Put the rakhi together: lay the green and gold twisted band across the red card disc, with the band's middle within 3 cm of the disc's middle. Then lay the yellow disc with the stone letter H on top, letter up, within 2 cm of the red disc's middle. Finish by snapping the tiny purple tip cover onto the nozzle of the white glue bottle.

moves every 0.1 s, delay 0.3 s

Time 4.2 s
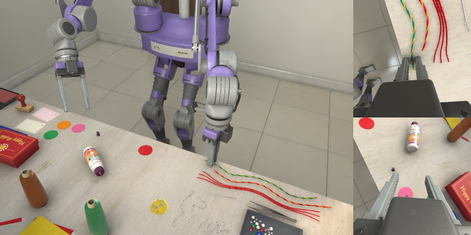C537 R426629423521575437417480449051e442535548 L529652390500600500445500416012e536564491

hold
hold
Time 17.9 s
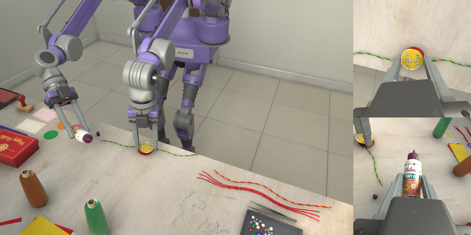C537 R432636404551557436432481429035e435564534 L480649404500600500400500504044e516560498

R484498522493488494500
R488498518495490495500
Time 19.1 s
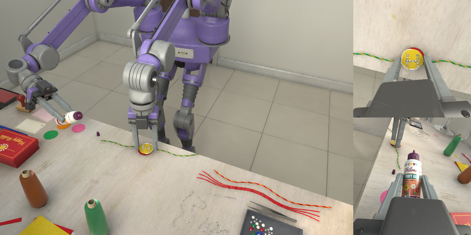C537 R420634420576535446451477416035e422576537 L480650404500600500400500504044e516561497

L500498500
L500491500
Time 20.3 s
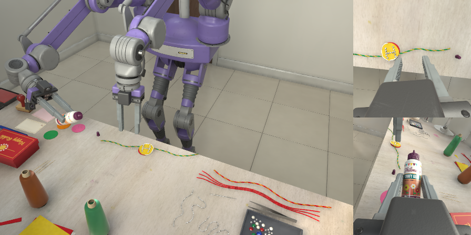C537 R420634420576535446451477416035e422576537 L465638410493599485403497524039e513544508

L466496514489513504496
L469506512490512504500
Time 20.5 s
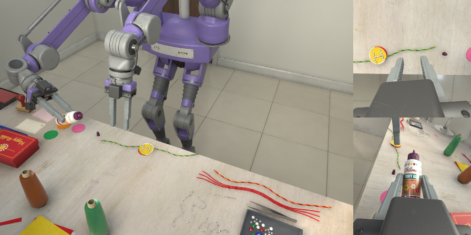C537 R420634420576535446451477416035e422576537 L459637412489597479405496532033e512539512

L474517508493510503500
L484523503496506501500
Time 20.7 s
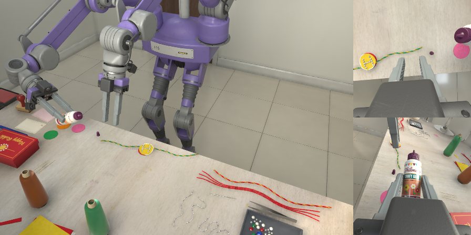C537 R420634420576535446451477416035e422576537 L450635416484594472410498544028e511536515

L494523499
L499514499
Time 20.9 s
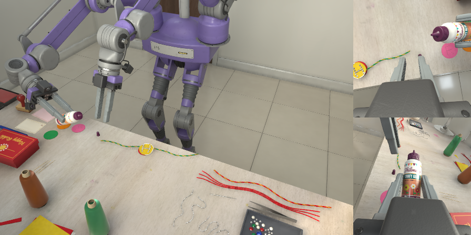C537 R420634420576535446451477416035e422576537 L443636419478591466415499553024e509535517

hold
hold
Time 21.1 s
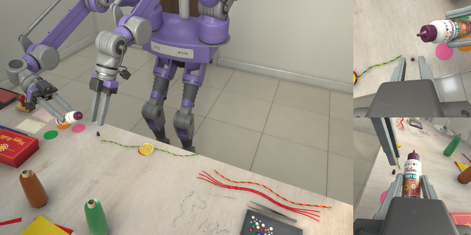C537 R420634420576536446451477416035e422576537 L439641420475590464418500557024e507537516

L500500500
L500501500
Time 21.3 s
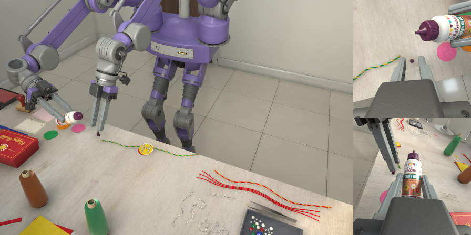C537 R420635420576536446451477416035e422576537 L439644420475590464418500557024e506539515

L500506500
L500511500
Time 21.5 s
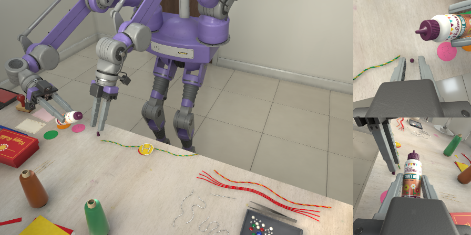C537 R420634420576535446451477416035e422576537 L439644420475590464418500557024e506539515

L501513500
L501512500
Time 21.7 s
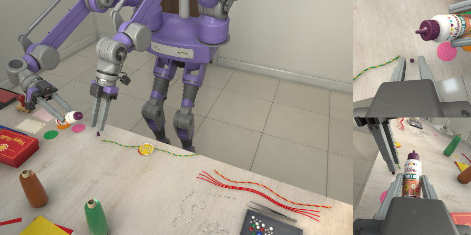C537 R420634420576536446451477416035e422576537 L439645420475590464418500557024e506539515

L500507500
hold
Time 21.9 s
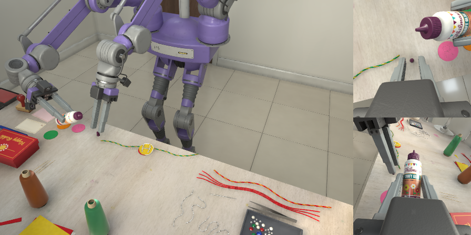C537 R420634420576536446451477416035e422576537 L439647420475590464418500557024e506540514

hold
L500500500501500500476
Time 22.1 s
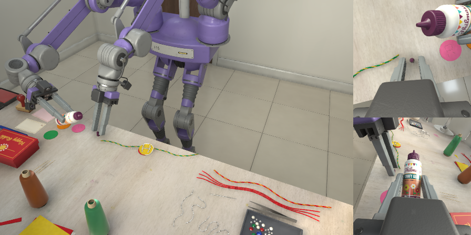C537 R420634420576536446451477416035e422576537 L439650420475590464418500557024e505542514

hold
hold
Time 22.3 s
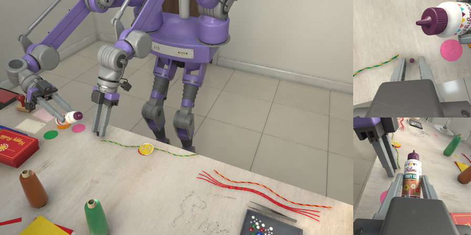C537 R420634420576536446451477416035e422576537 L439650420475590464418500557024e505542514

hold
hold
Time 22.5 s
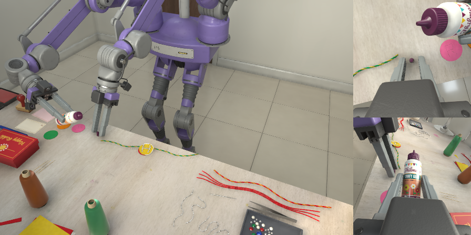C537 R420634420576536446451477416035e422576537 L439650420475590465418500557024e505542513

hold
hold
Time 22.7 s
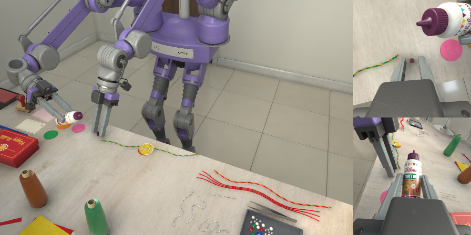C537 R420634420576536446451477416035e422576537 L439650420475590465418500557024e505542513

hold
hold
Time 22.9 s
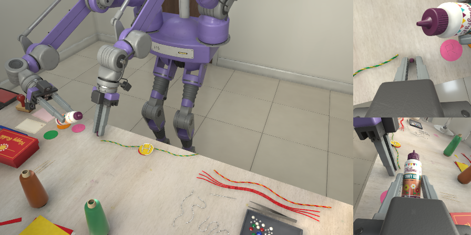C537 R420634420576536446451477416035e422576537 L439650420475590465418500557008e505542513

hold
R500500500500500500490 L501491500
L502482500500500501500
L506477498502500507500
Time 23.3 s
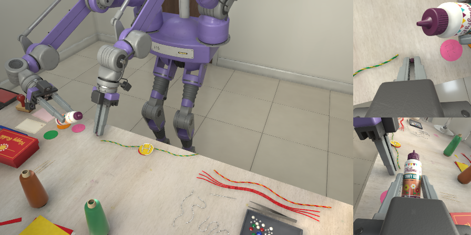C537 R420634420576536446451477416035e422576537 L439650420475590465418500557008e505542513

L511477495504500513500
L514483494506501515500
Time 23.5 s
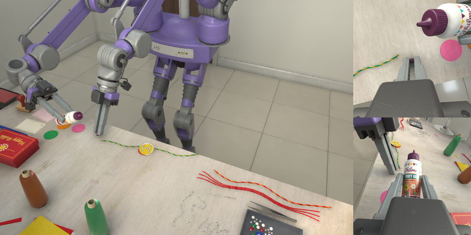C537 R420635420576536446451477416035e422576537 L439649420475590465418500557008e506541514

L514488494506501516500
L514489494506501517500
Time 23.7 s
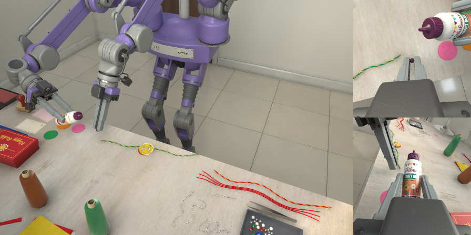C537 R420634420576535446451477416034e422576537 L440644420472590466418496557008e508538515

L514489495506501517500
L514490495507501516500
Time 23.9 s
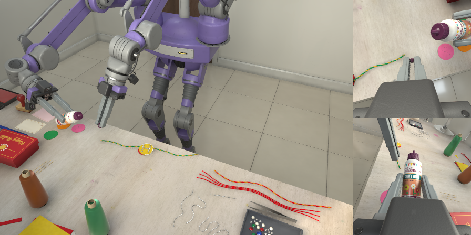C537 R420634420576536446451477416034e422576537 L442640419464588469419487557008e512536514

R502500500 L514490494507501516500
R513500499 L514489494506501516500
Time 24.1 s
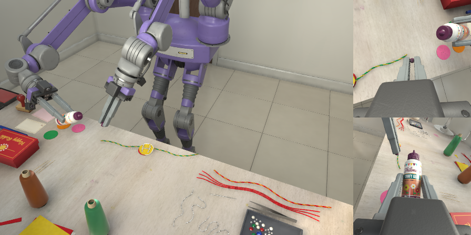C537 R420635420576536446451477416034e422576537 L446637417451583474422471556008e516535513

R527500497 L514489494506501516500
R540500496 L514490494506501517500
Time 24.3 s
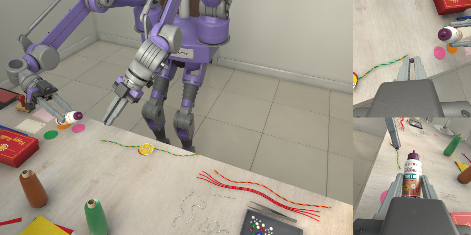C537 R420634420576536446451477416034e422576537 L449635416441578478427459555008e519536511

R546501496 L514490494506501517500
R543501497500499501500 L514489494506501516500
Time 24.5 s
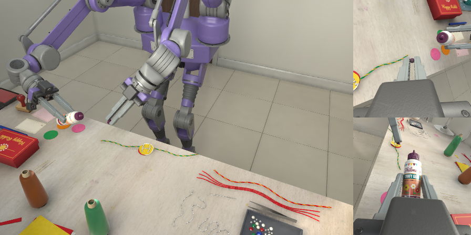C537 R422635420576535446451477416034e423574537 L452633414432571482433448553008e522537509

R533501498 L514489494506501516500
R517500499 L514490494506500516500
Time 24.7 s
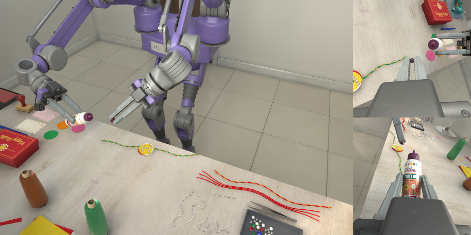C537 R431635419576535446451477416034e426570536 L455630413423562486440438551008e525539506

R505500499 L512491495506500516500
L505495498505501512500
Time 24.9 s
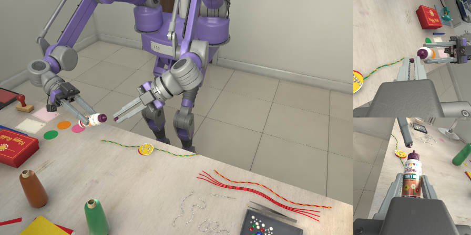C537 R440635418576536446451477416034e430566535 L458628412416553489449429548008e528542504

R500500500 L498500501503501507500
L496502502
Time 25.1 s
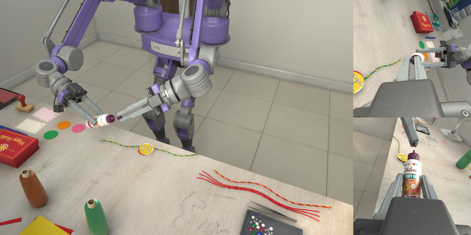C537 R445635417576536446452477416034e432565534 L462626410410543491458421544008e531545501

hold
hold
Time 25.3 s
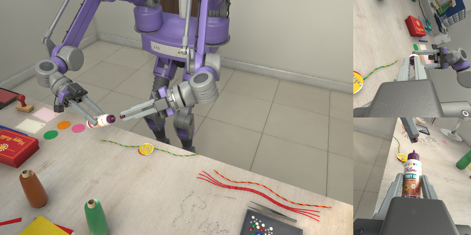C537 R445635417576536446452477416034e432565534 L463624410406534494466415541008e532549499

hold
L496503501
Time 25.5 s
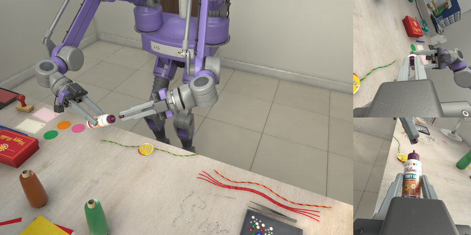C537 R445635417576536447452477416034e432565534 L462625410405532494469414541008e532550498

L492505503
L490506504
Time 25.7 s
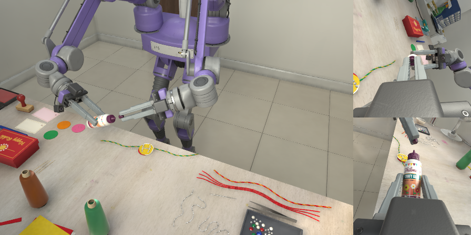C537 R445635417576536446452477416034e432565534 L462625410405532494468414541008e532550498

L491506504
L491506503
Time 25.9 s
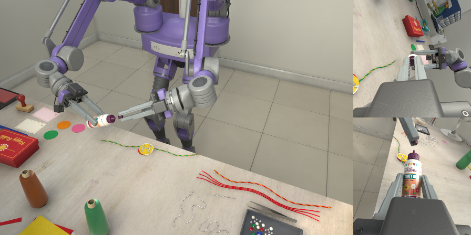C537 R445635417576536446452477416034e432565534 L461625411405532494468414541008e532550498

L492505503
L493504503
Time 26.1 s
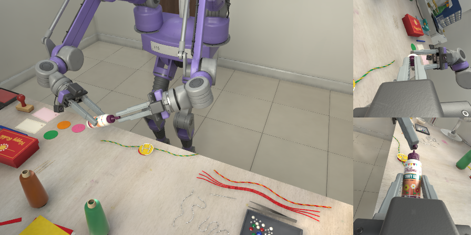C537 R445635417576536446452477416034e432565534 L459626411405532494468414541008e531550498

L493504503
R501499500499500499500 L493504503
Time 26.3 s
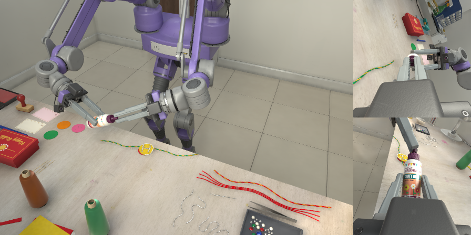C537 R445635417576536446452477416034e432565534 L457628412405532494468414541008e530551498

L493503503
hold
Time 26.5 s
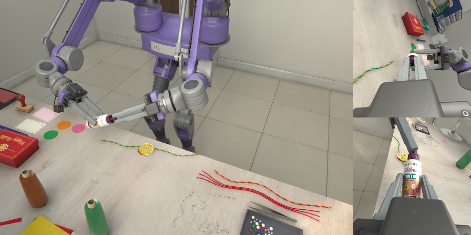C537 R444635417576537446452477416034e432565534 L456629413405532494468414541008e529551498

hold
hold
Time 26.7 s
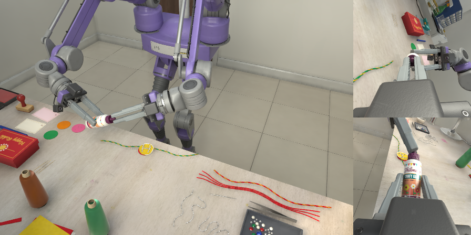C537 R444636418576537446451476416034e432565534 L455629413405532494468414541008e529551498

L498502501
L499501500
L501499500
L502499500500500500512
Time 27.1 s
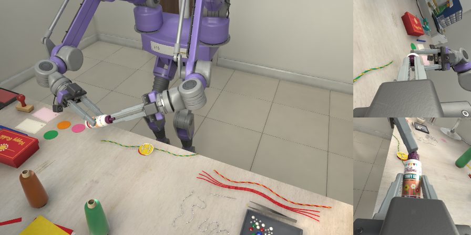C537 R444636418576537446451476416034e432565535 L455629413405532493468414541008e528551498

hold
L500500499
